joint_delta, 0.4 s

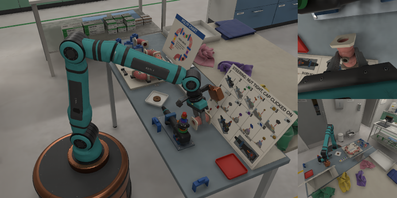R joints 53 0 106 -6 56 -39, 436 -537 906, 10 -29 -95, 22 94 -26, 42. Base. Camera -420 -1108 1848, 52 58 -63, 74 -67 0

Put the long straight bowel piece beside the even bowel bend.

R414442529473541600490 B500500500
